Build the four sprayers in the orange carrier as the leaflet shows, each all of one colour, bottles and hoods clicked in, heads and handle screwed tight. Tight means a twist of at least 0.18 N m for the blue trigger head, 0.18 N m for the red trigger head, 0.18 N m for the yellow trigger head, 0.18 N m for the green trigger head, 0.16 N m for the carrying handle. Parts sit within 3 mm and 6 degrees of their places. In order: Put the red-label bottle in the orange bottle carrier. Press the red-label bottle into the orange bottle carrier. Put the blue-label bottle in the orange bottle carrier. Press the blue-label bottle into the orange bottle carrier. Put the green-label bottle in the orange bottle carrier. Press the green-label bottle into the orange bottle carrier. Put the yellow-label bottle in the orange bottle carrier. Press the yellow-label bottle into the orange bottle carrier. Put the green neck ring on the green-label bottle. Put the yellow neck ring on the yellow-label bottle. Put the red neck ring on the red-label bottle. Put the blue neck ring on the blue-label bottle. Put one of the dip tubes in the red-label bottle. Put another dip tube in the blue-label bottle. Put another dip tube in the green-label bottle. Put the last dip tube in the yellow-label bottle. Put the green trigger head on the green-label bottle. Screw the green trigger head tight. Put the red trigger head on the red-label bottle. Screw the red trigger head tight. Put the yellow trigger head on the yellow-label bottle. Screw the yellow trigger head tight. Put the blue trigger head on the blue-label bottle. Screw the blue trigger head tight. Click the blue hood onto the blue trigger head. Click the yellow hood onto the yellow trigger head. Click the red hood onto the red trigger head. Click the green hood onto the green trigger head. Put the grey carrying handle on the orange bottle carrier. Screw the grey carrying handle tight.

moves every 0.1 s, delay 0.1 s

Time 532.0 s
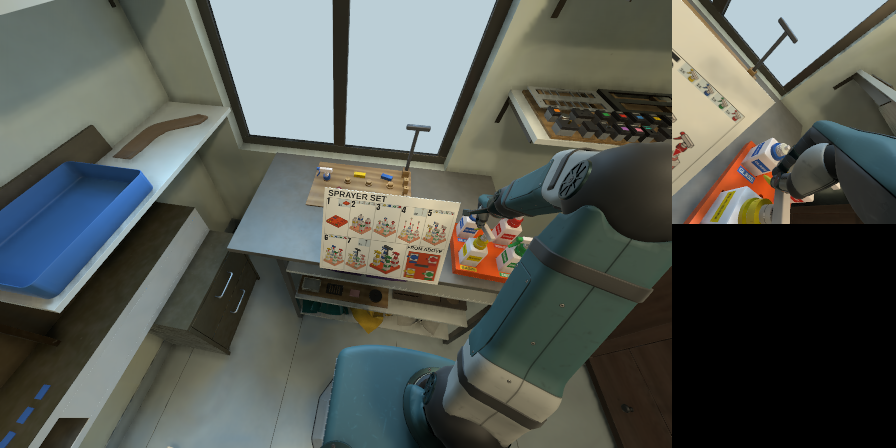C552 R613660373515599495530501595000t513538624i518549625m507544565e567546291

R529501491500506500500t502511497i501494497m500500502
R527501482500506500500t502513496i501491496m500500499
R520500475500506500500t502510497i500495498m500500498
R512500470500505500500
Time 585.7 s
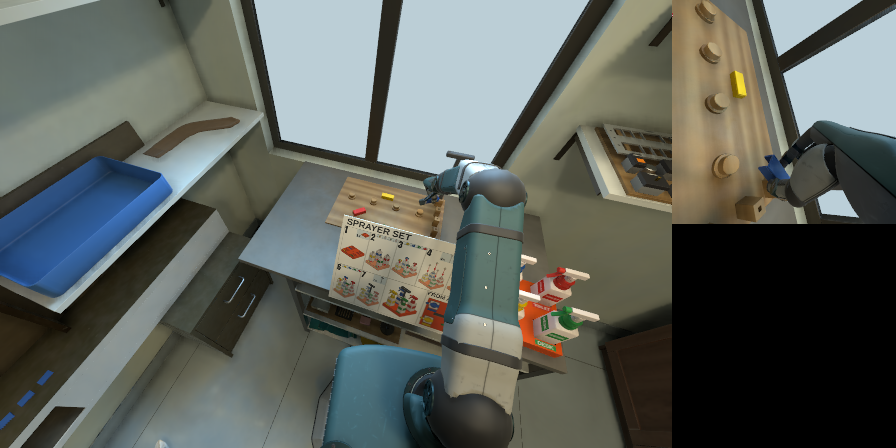C552 R596686424535594506485499599007t515531624i516562625m507544564e566582326

R531469466499507500500
R531471464499507500500
R531476461499507500500
R531481460499507500500
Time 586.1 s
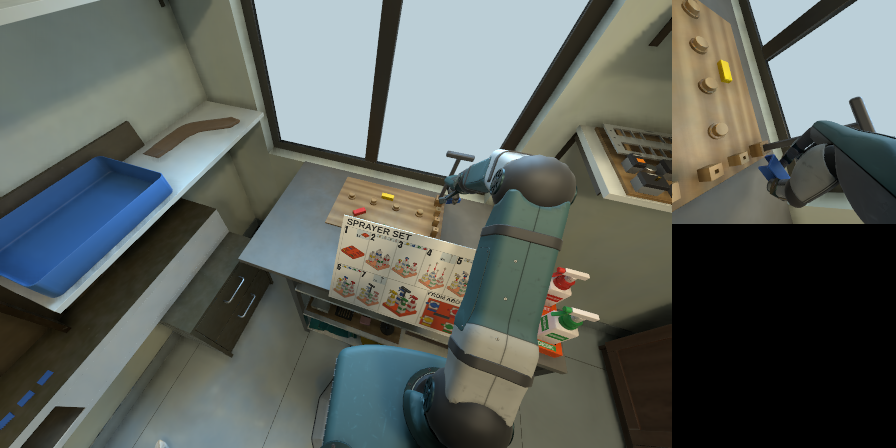C552 R608673410535594502494500600007t515532624i516562625m507545563e570568315

R526487464500507500500
R520493470500505500500
R513497479499504500500
R510499484
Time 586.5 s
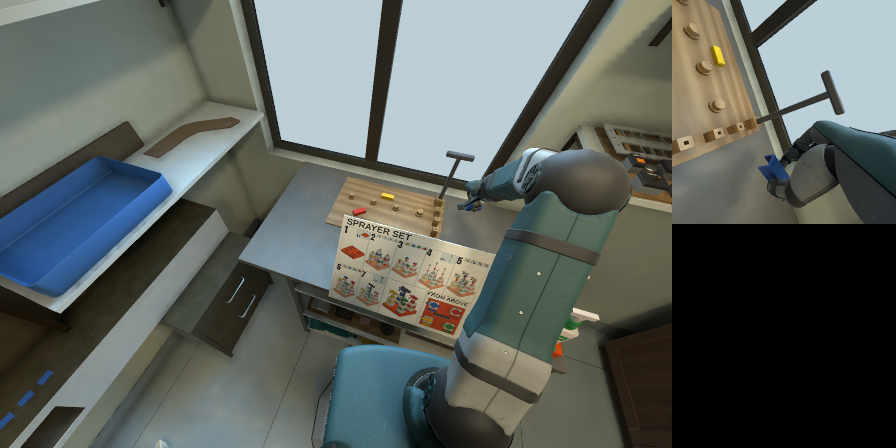C552 R618667395535594500503499600007t515532624i516562625m507545563e572559306

R512499480499503500500
R515498471500505500500
R518494460500507500500
R518491453500508500500
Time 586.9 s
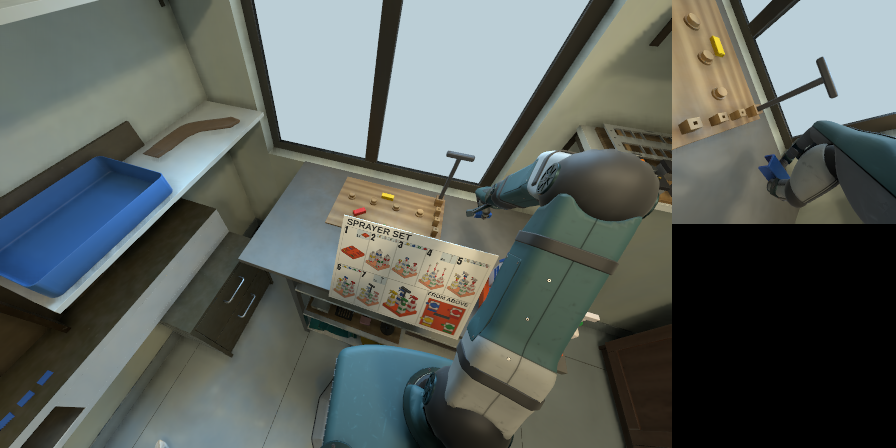C552 R623666386535594497509500600007t515532624i516562625m507545563e573556302

R517488450499508500500
R516485449499508500500
R514481450499508500500
R512479450499508500500
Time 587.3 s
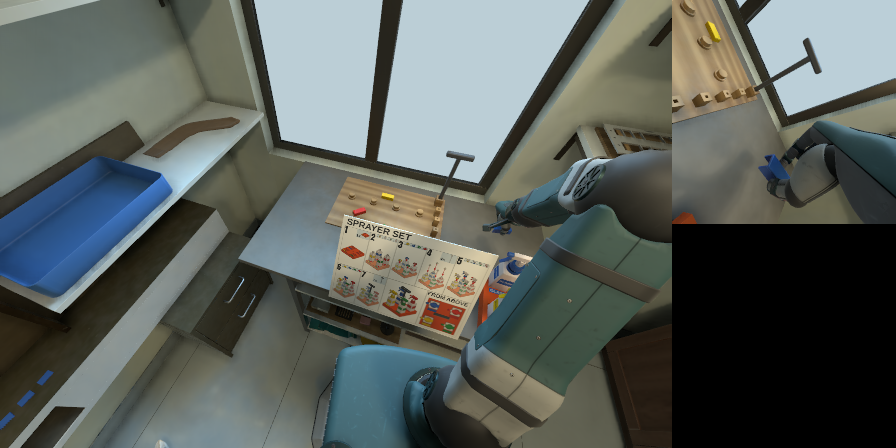C552 R629661366534594493520500598007t515532624i516562625m507545563e573548290

R511480452499508500500
R510483455500508500500
R508491466499506500500
R506498478499504500500
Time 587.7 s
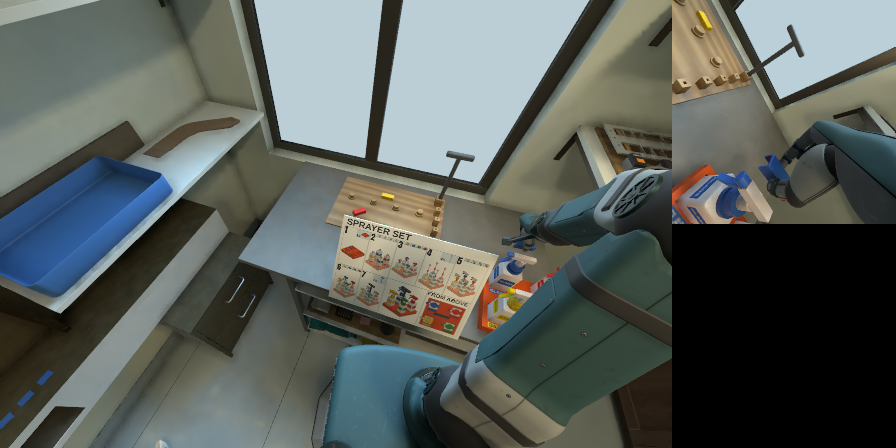C552 R633653346533594490531500595007t515532624i516562625m507545563e568541277

R504502489
hold
R501500498t503517495
hold
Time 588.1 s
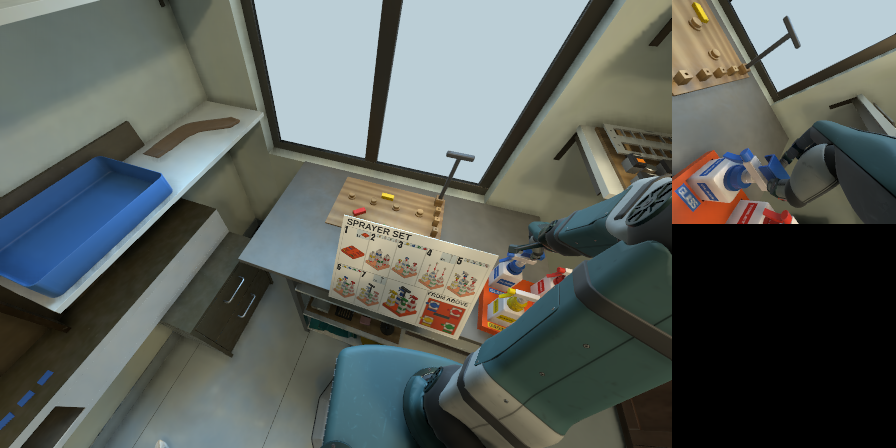C552 R634653340533594488534500594007t515532624i516562625m507545563e567540274

R501500500500501500500
R502503499502503501500
R502507498503505502500
R502509498503504502500
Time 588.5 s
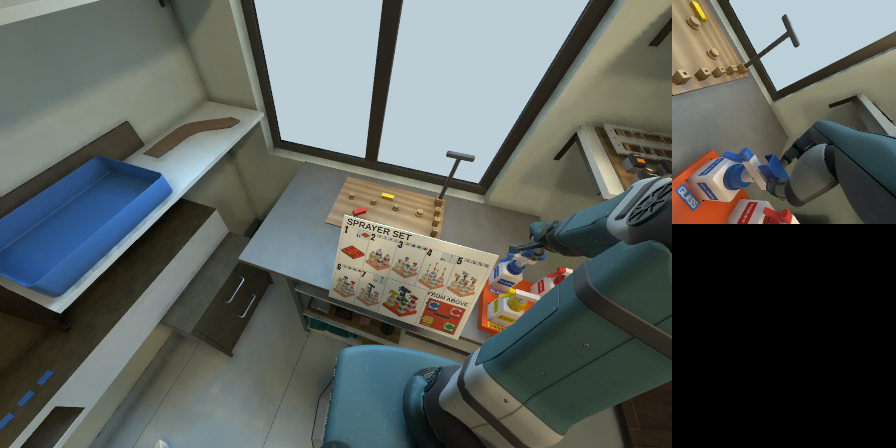C552 R635653340532594488536499593007t516532624i516562625m507545563e567540274

R501509499
R500510500
R499510500500500500500
R499507500
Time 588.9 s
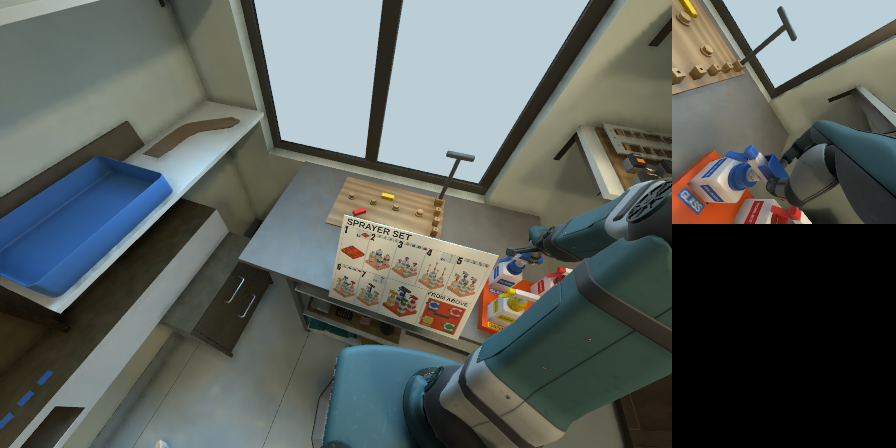C552 R635657340530595490539498592007t516532624i516562625m507545563e569541276

R499502500
hold
hold
R500504500t502521492i503479492
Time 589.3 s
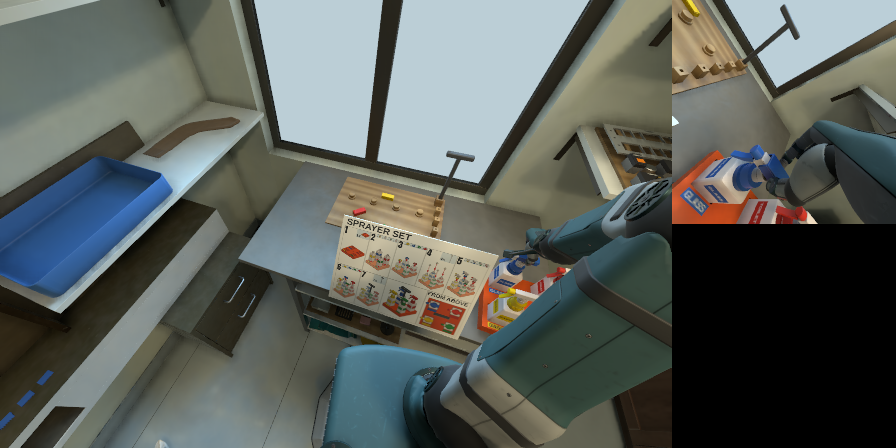C552 R635659340530595490539498592007t516532624i516562625m507545563e570542277

R500509500t503532486i505469485
R500512500t504534483i507466482
R500515500t505534484i507465482
R500515500t504534484
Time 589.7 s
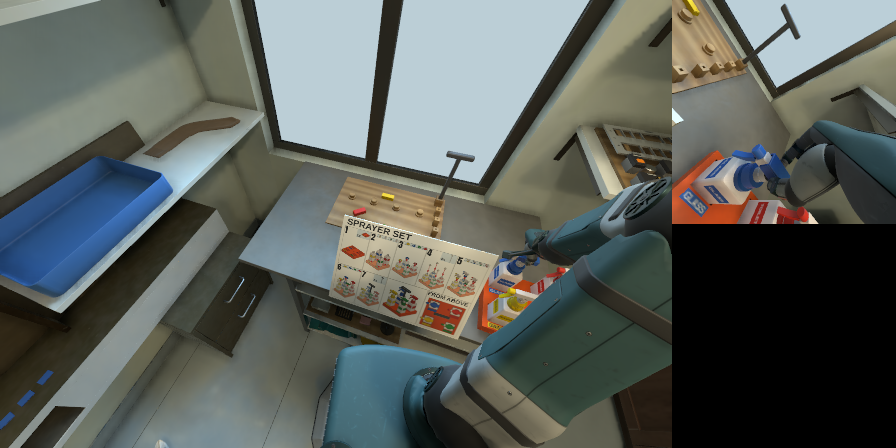C552 R635660340531595490539497592006t515533623i516562625m507545563e572542278

R500513499
R500508499
R500504500t503526489i505473488
R500502500t501509497i502490497
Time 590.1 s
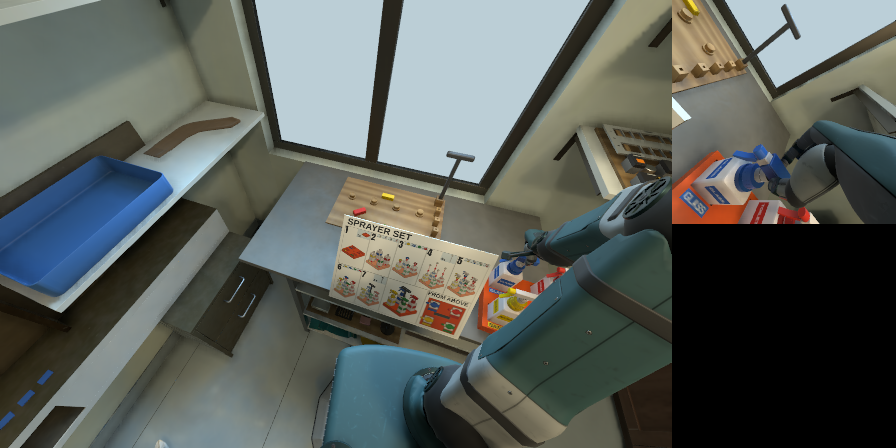C552 R635660340531595490539497592006t515533623i515562625m507545563e572542278

R500500500t500499500i500501500
R500499500t500497500i500503500
R500498500t500495500i500504500
Rt500492500i500507500m500499505
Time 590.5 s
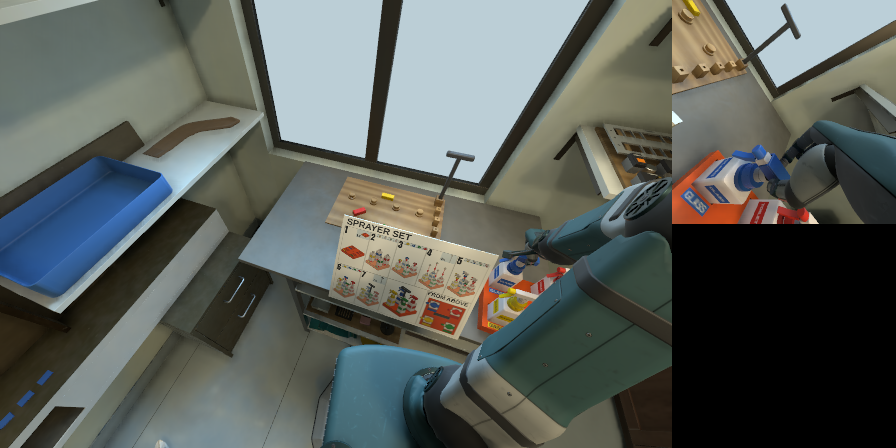C552 R635660340530595490539498592010t515531624i516565625m507545563e571542277

Rt500493501m500498507
Rt500496501i500503500m499499507
Rm499500506
R500499500
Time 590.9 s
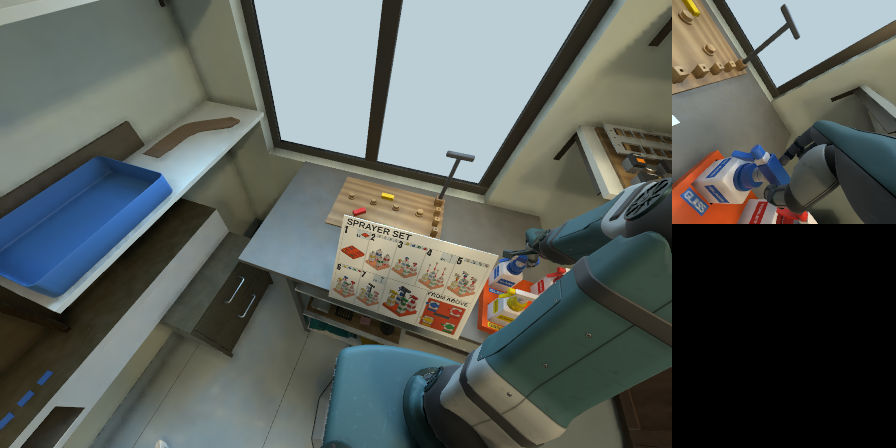C552 R635659340530595490539498592020t515523624i516571625m507543570e570542277

R499490501
R497482501m500500501
R494483502501499500500m500500501
R490490504501499501500
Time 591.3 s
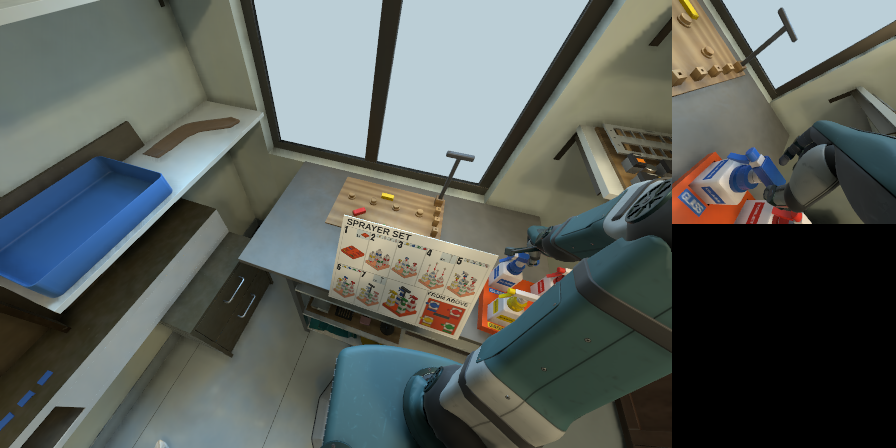C552 R634655340530595490539497592020t515523624i516571625m506543573e568540275

R486495507501499502500
R481496509501498502500
R471495516501496503500
R462495524502495504500
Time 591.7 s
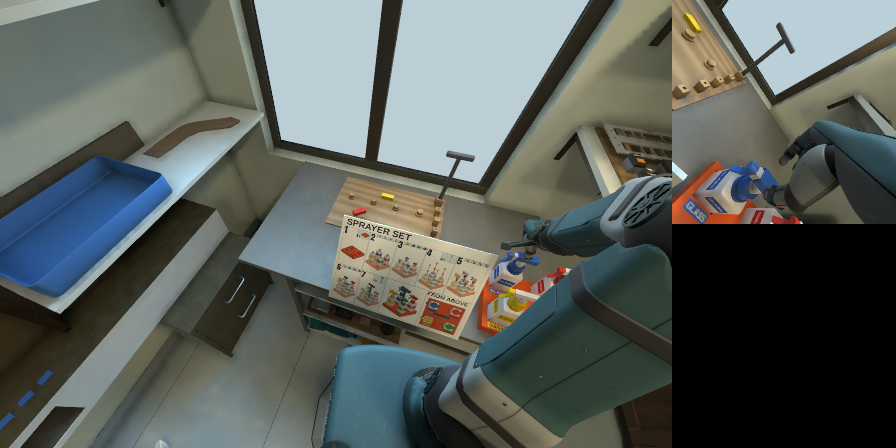C552 R629652343529595492537497593020t515523624i516571625m506543574e564539273

R458495531503495505500
R458496535503495506500
R459497539503495506500
R460498542502495506500
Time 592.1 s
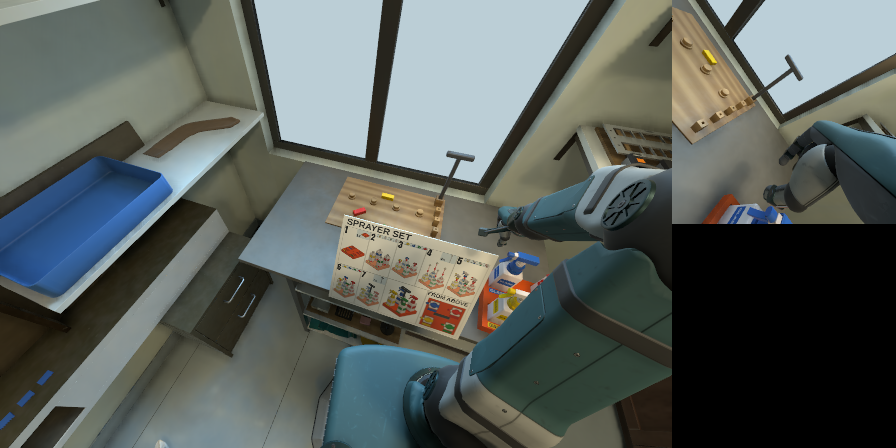C552 R613650354523597497531496595020t515523624i516571625m506543574e560538275

R461498543502495506500
R462499544502496506500
R463500545502497506500
R464501547502497506500
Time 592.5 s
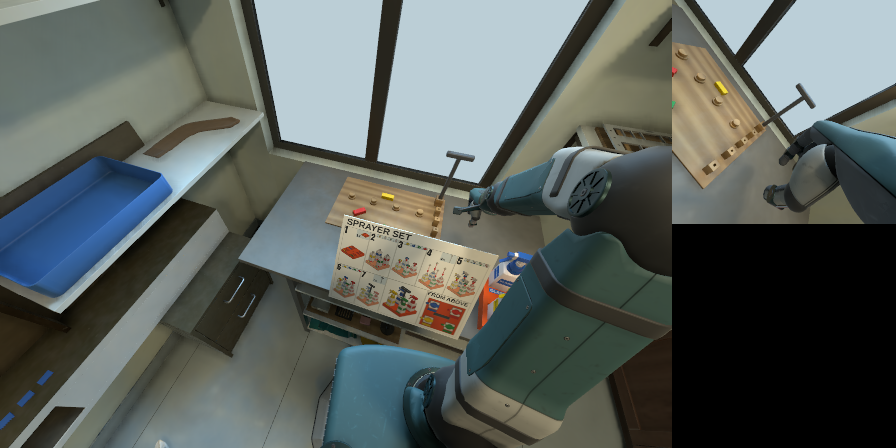C552 R597649371515599500524496597020t515523624i516571625m506543574e558540282

R465503546502498506500
R465505546502498506500
R467509546502499506500
R469513546501500506500
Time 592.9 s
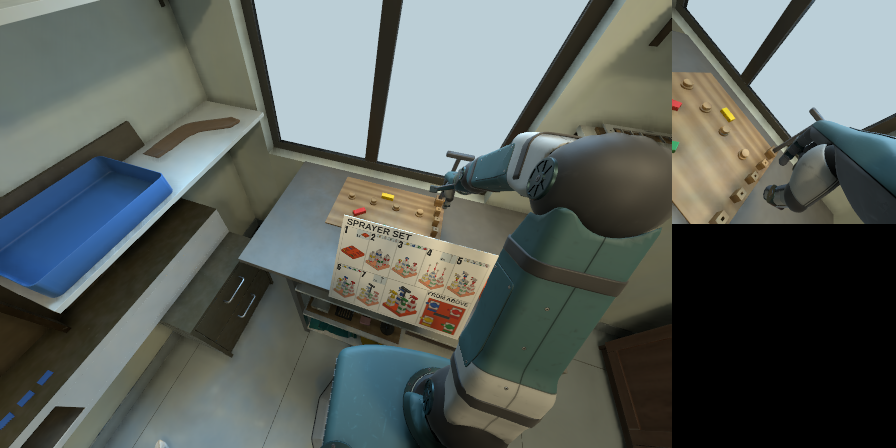C552 R583651391506600503521496598020t515523624i516571625m506543574e557545293

R471518546501500506500
R473523545501500505500
R475527543501501505500
R478531541501501505500
